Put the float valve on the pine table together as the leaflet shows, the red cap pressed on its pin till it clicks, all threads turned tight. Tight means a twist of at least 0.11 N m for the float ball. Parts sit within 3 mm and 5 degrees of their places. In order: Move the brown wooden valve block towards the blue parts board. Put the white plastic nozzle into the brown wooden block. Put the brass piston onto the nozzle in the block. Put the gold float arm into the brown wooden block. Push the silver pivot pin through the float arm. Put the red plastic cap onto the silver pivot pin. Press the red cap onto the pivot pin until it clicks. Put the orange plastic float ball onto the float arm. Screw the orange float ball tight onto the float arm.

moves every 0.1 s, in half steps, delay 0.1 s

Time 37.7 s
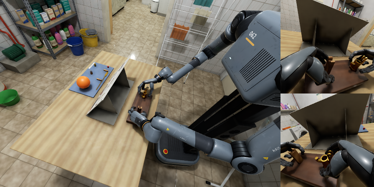C551 R536664379479565427404501528050t517513624i527580624m506580625r487540567e646600437 L526663342521565573596500473050t517486623i527420624m506420625r487460567e619608269

Rt500503500i500497500m500497500 Lt500497500i500503500m500503500
Rt500506500i500495500m500495500 Lt500494500i500505500m500505500
Rm500495500 Lm500505500
Rt500505500i500496500m500495500 Li500504500m500505500
Rt500504500i500496500m500495500 Lt500496500i500504500m500505500
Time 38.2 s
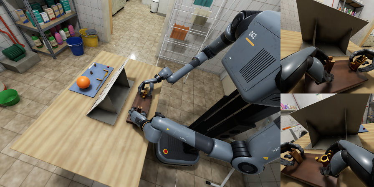C551 R536664379479564427404501528040t517519624i526575624m506575625r487540567e646600437 L526663342521565573596500473039t517481623i526425624m506425625r487460567e619608269

Rt500504500i500496500m500495500 Li500504500m500505500
Rt500504500i500496500m500495500 Lt500497500i500504500m500505500
Rt500504500i500496500m500495500 Lt500497500i500504500m500505500
Rt500505500i500496500m500495500 Lt500497500i500504500m500505500
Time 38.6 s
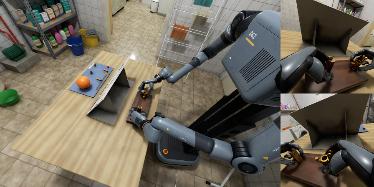C551 R536664379479564427404501528030t517523624i526570624m506568625r487540567e646600437 L526663342521565573596500473031t517478623i526430624m506432625r487460567e619608269

Rt500505500i500496500m500495500 Lt500497500i500504500m500505500
Rt500500499i500496500m500495500 Lt500496500i500504500m500505500
Rt500499500i500496501m500499500 Lt500496500i500504500m500500499
Ri500496500 Lt500496500i500504500m500499499
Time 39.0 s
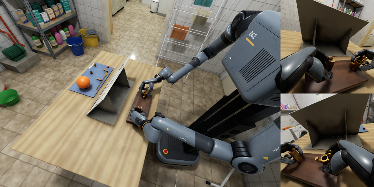C551 R536664379479565427404501528025t517523624i525565625m506565625r487540567e646600437 L526663342521565573596500473023t517474623i525434624m506435625r487460567e619608269

Ri500495500 Lt500496500i500499500
R502500499i499493500 Lt501495499i500502499m500505499r500500499
Rt501509498i500496499m500496498r500500499 Lt502483495i499509497m500511497r500500497
Rt502521494i499490496m500490496r500500497 Lt503472489i499516495m500516494
